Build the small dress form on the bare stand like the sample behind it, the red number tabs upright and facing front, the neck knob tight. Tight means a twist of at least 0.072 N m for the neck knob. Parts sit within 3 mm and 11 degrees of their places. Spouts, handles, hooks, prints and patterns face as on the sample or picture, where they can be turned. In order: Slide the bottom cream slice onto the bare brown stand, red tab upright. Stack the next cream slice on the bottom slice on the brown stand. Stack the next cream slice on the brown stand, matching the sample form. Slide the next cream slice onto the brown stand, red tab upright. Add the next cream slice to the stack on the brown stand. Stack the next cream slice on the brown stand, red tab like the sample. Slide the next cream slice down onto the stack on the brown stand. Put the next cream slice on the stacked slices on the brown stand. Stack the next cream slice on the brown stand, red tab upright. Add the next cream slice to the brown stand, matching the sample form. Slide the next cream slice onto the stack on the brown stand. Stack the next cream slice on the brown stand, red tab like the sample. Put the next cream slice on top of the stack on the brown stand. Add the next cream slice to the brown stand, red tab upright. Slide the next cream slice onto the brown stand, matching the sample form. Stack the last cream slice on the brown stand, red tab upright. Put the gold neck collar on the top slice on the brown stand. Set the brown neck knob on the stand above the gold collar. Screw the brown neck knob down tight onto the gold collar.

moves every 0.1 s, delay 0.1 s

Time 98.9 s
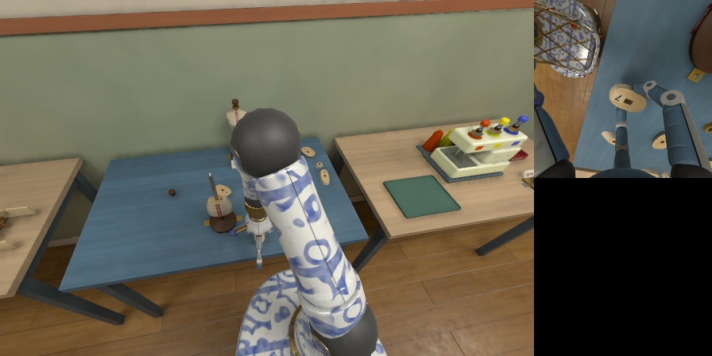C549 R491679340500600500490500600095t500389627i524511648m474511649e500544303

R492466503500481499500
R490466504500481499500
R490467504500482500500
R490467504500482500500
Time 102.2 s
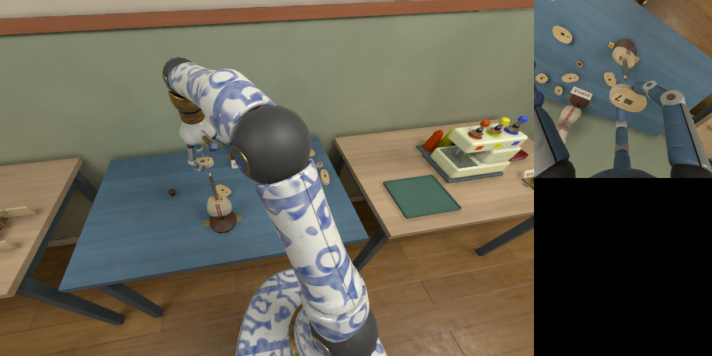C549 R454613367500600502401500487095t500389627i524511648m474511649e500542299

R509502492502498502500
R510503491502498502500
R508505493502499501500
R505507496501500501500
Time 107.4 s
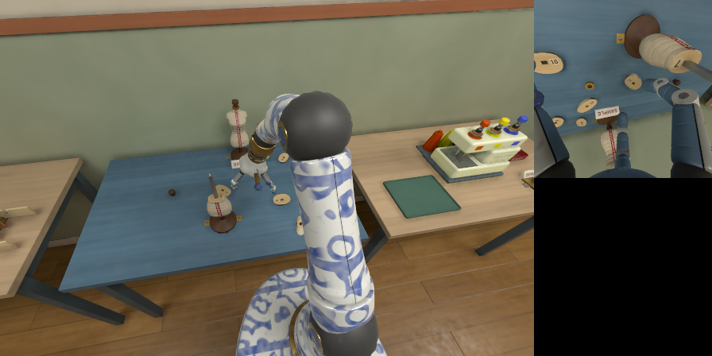C549 R480652381471595514412468534111t500389627i535519647m465519647e513543309

R508512521498516495500
R507514520498516495500
R506515520497517496500
R505515519497517496500
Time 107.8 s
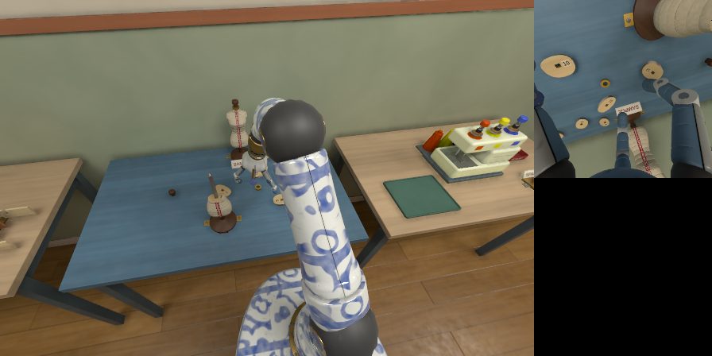C549 R484658390481597516421475556111t500389627i535519647m465519647e506550315

R506515519497517496500
R507515520497517496500
R507515520496517497500
R508514518496516497500e487525514
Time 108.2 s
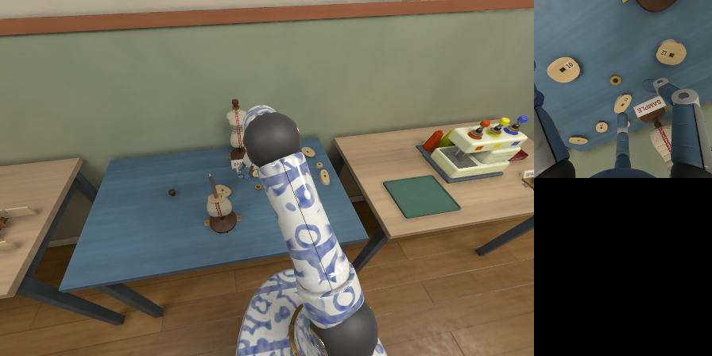C549 R487665399490599513437484576111t500389627i535519647m465519647e500560322

R507511515497513498500e490521511
R505508510498509499500
R503504505499505499500
hold
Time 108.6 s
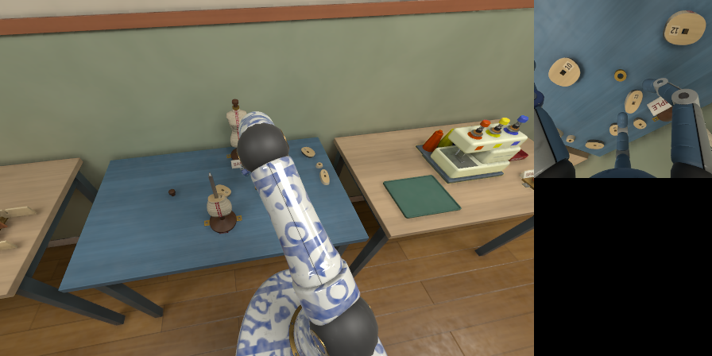C549 R489668403495599510449488585111t500389627i535519647m465519647e497567325

R500500500501500500500
hold
hold
R500499500
B504499500
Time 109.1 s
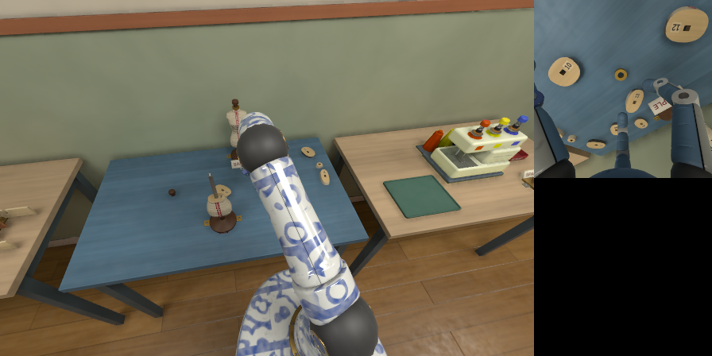C549 R489668403495599511449488585111t500389627i535519647m465519647e497566325

B511497500
B520494500
B526492501
B532491501
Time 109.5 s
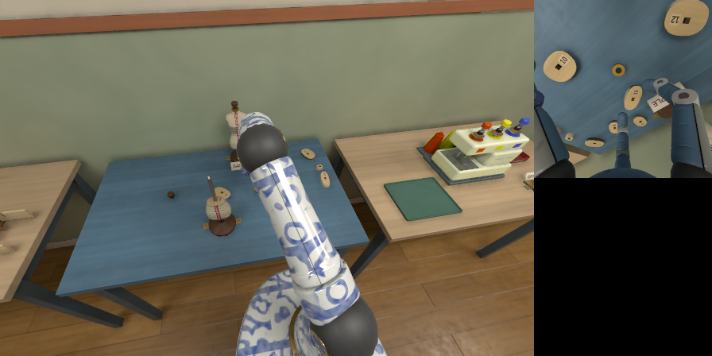C549 R489668404495599511449487585111t500389627i535519647m465519647e497566327

B535490501
B538490500
B538490500
B536490501
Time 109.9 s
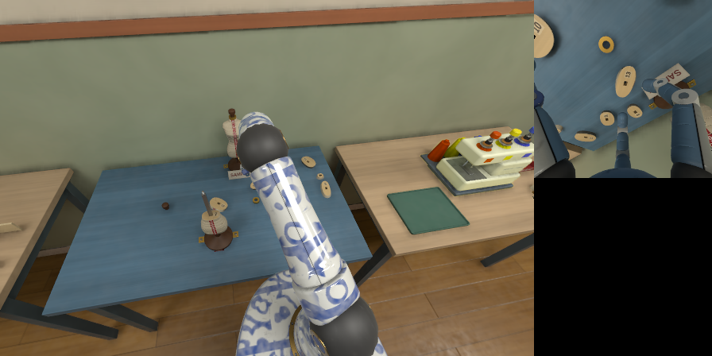C549 R489668403495599511449488585111t500389627i535519647m465519647e497566327

B533490501
B528492500
B522494500
B514496501
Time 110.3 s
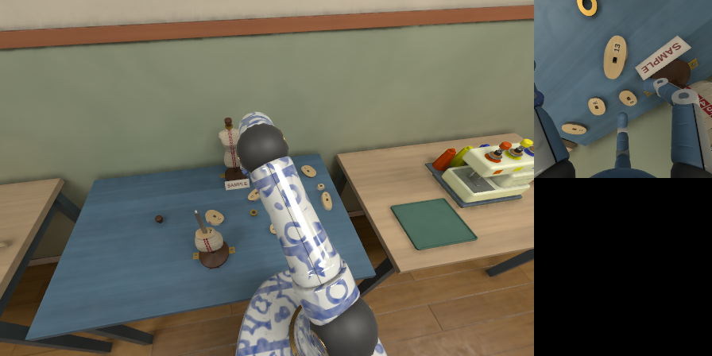C549 R489668403495599511449488585111t500389627i535519647m465519647e497566326

B507498500
hold
hold
R503505505499505499500
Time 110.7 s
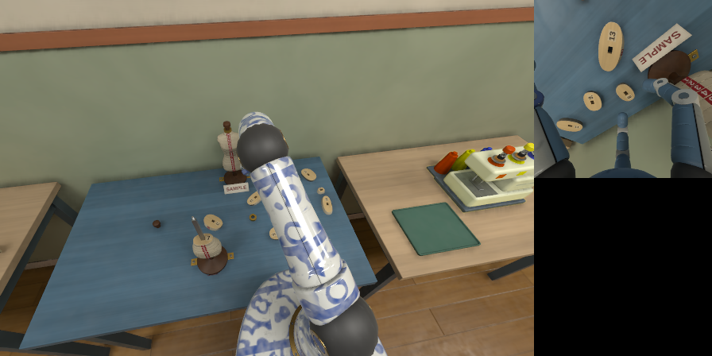C549 R489668403495599511449488585111t500389627i535519647m465519647e497566325

R506511511497511499500
R508517515496515499500
R509520515495516499500
R507520516495517499500
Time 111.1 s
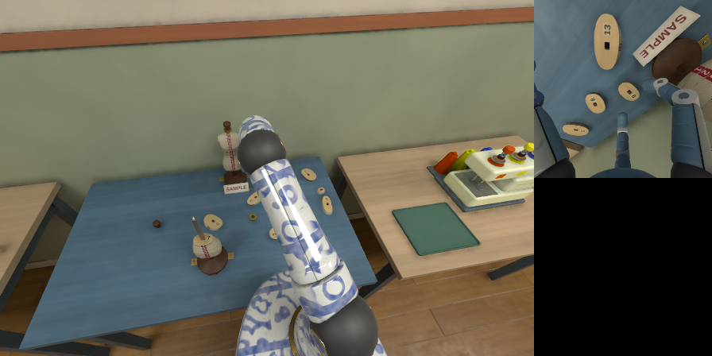C549 R492674408498600507464493593111t500389627i535519647m465519647e497577332

R504519517496516499500
R502517514497512499500
R501515510498508500500
R501509505
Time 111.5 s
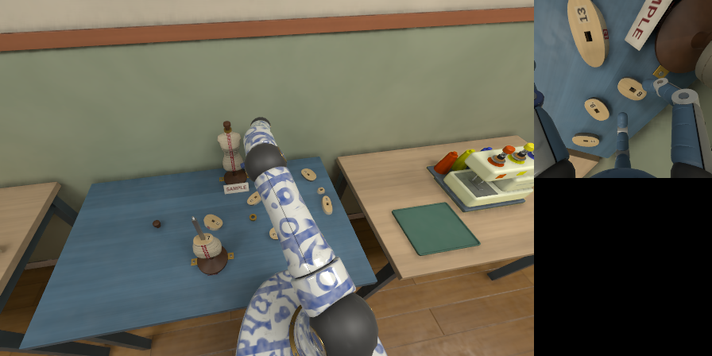C549 R494682414500600500484500599111t500389627i535519647m465519647e499592338

hold
hold
hold
hold
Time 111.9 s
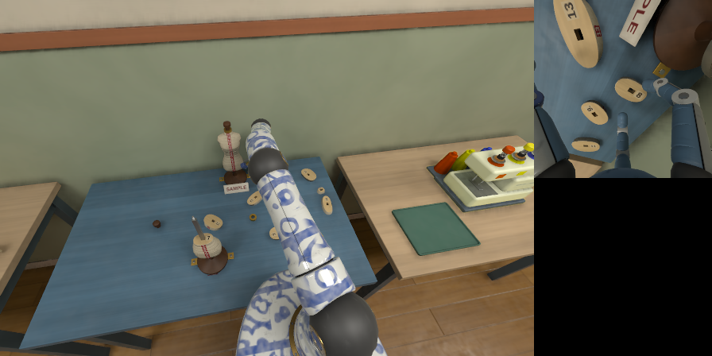C549 R494683415500600500486500599111t500389627i535519647m465519647e499593338

hold
hold
R500499501
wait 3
R500510500500502500500
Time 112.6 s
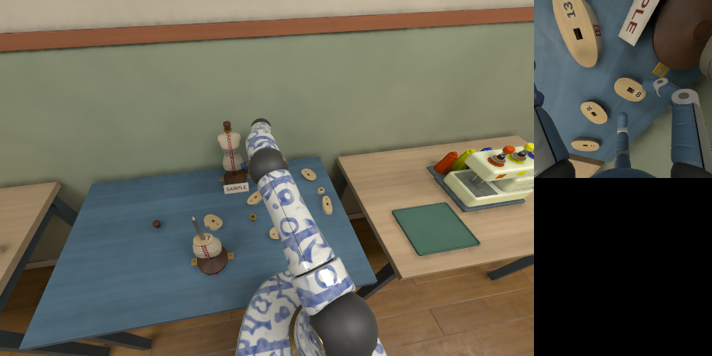C549 R494683415500600500486500599111t500389627i535519647m465519647e499593339

R499519501500504500500
R500519501
R500514500
R500508499
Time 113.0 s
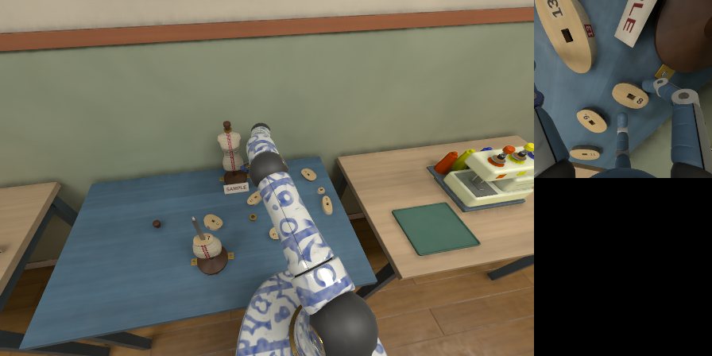C549 R494690415500600500489500599111t500389627i535519647m465519647e500598340

R500502500
hold
hold
Ri491496499m509496499
Ri493497502m507497502
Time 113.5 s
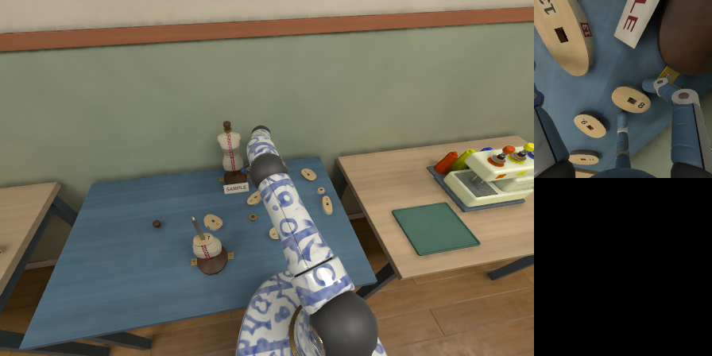C549 R494691415500600500489500599111t500389627i535519647m465519647e500598340

Ri491495500m509495500
Ri491495500m509495500
Ri489494498m511494498
Ri488494498m512495498
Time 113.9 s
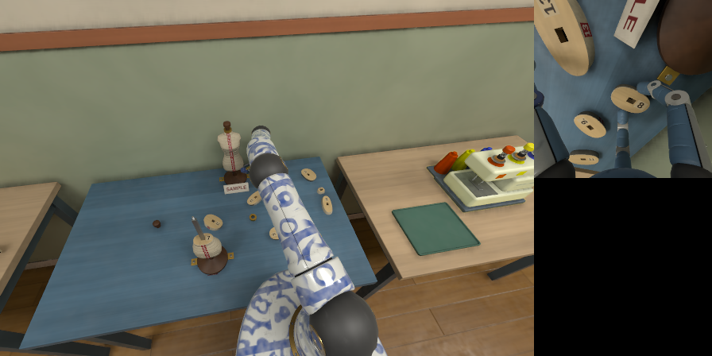C549 R494691415500600500489500599099t500389627i527514648m473514648e500598340

Ri488496498
Ri488498498m511498498
hold
hold
Ri489499497
hold
R500501500
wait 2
R501489495500502500500
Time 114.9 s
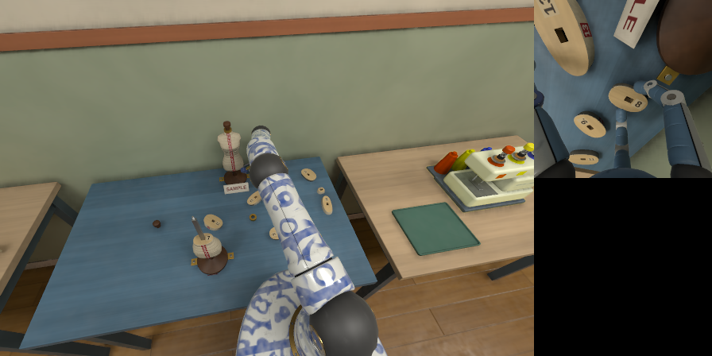C549 R493691416500600500489500599096t500389627i526512649m474512649e500598340

R501476489500505500500
R501466481500510500500
R501461473499515500500
R500459467499517499500e484453471
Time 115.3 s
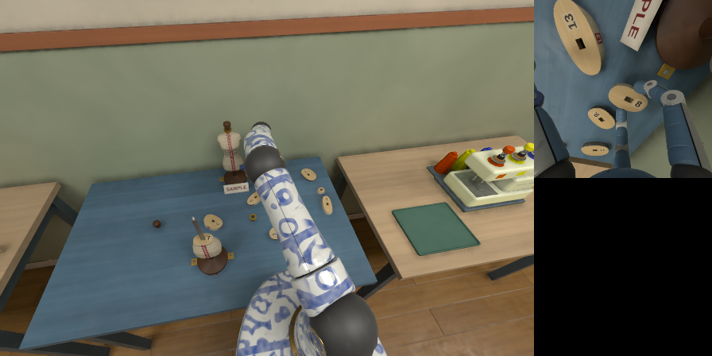C549 R494680409500600501500499600097t500389627i526512649m474512649e496581333

R498460464499517499500e484456468
R496462463499517499500e487459466
R495463463499518499500e490462465
R493464463499518500500e492466464
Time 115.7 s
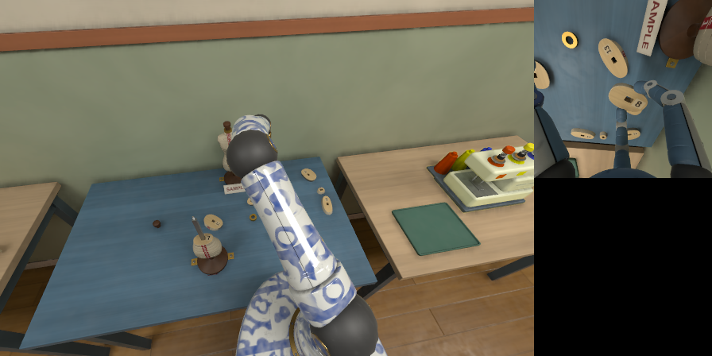C549 R493664394500600501526499597097t500389627i526512649m474512649e490563318

R491464462499518500500
R489465462499517499500
R487465462499517499500
R484466462499518499500
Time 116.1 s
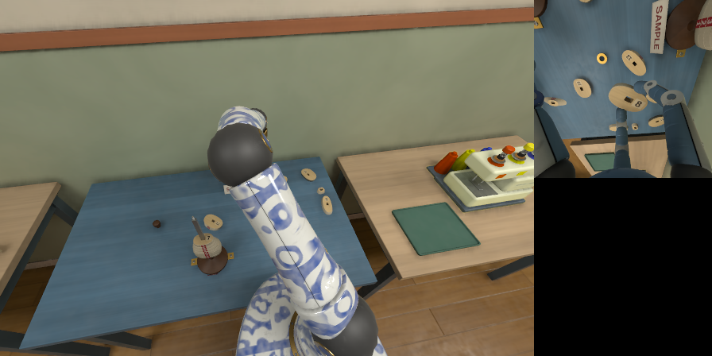C549 R489648378500600501550499587097t500389627i526512649m474512649e489549301

R483467463498518499500
R481468464498517499500
R479468464499517500500
R477469463499517500500
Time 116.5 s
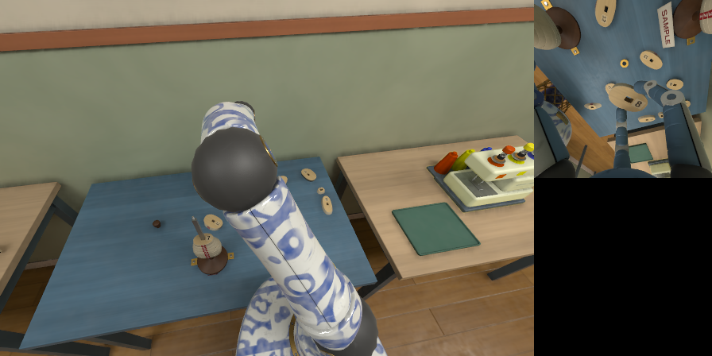C549 R481634361501600500571500570097t500389627i526512649m474512649e491540284

R475471464499517499500e506489466
R474473465499518499500e505491469
R473474464499518500500e508492472
R472476463499517500500
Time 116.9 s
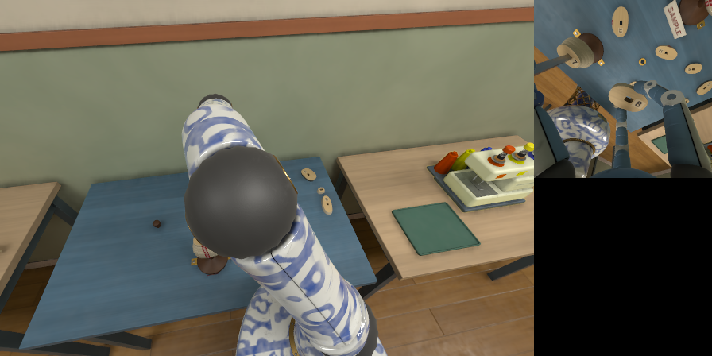C549 R470621345501600499587500549097t500389627i526512649m474512649e495535270

R471479463499517499500
R471484461499517500500
R473489461500516500500
R479495467499511500500
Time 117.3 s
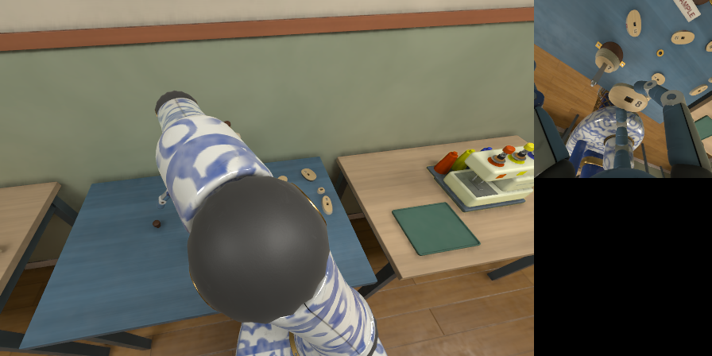C549 R457613329500600499597500525097t500389627i526512649m474512649e499533260

R485500475499505500500
R493502487499502500500
hold
hold
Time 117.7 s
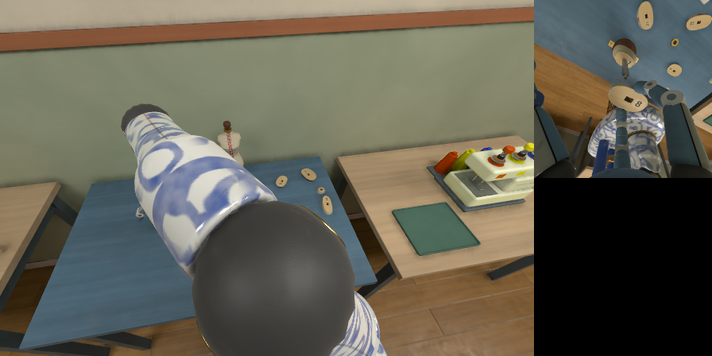C549 R452613320501600498598500517097t500389627i526512649m474512649e500533258

hold
hold
hold
hold
R496501504500501500500
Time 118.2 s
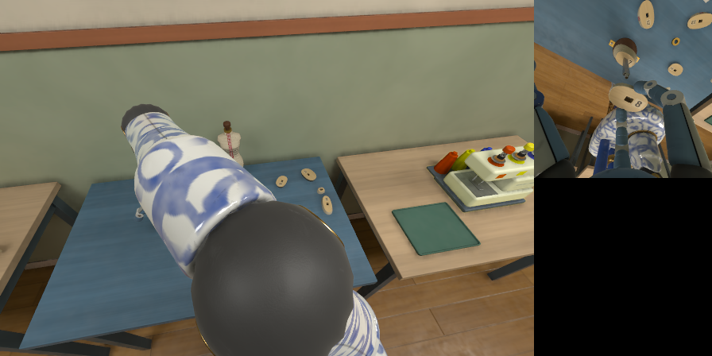C549 R452613320501600498598500518097t500389627i526512649m474512649e500533258

R491502508500502500500
R490504509
R493505507499501500500
R496507504
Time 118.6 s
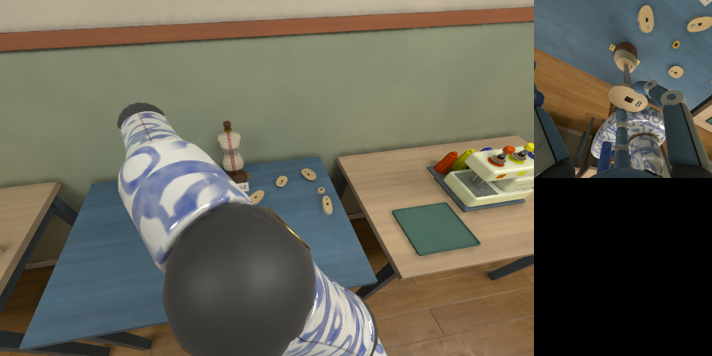C549 R448615323501600497599500515097t500389627i526512649m474512649e493535259

R498508502
R500507501
R501507500
R500507500
